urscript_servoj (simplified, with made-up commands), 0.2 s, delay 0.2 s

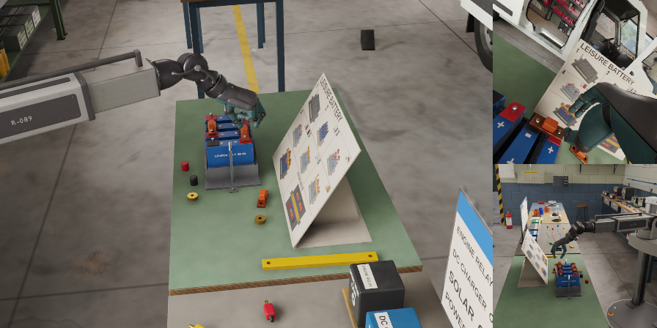R joints 3 92 146 -17 -51 33, 806 -58 173, 14 4 -99, 88 -46 10, 27, tips 15 26 122, 24 69 123, 7 69 123, -9 31 78, -18 32 69. Torso joints 701. Base. Camera 160 -1337 949, 38 76 -54, 88 -47 -5
servoj([0.0447, 1.5970, 0.146, -0.2881, -0.8900, 0.5675])
rq_move(180)
set_thumb([0.015, 0.026, 0.122])
set_index([0.024, 0.069, 0.123])
set_middle([0.007, 0.069, 0.123])
set_ring([-0.009, 0.031, 0.078])
set_little([-0.018, 0.032, 0.069])
set_torso([0.701])
set_base([0.000, 0.000, 0.0000])

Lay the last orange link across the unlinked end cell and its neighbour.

servoj([0.1958, 1.5016, 0.128, -0.1821, -0.7006, 0.5958])
rq_move(171)
set_thumb([0.015, 0.024, 0.122])
set_index([0.024, 0.070, 0.123])
set_middle([0.007, 0.071, 0.123])
set_ring([-0.009, 0.032, 0.078])
set_little([-0.018, 0.032, 0.070])
set_base([0.000, 0.000, 0.0002])
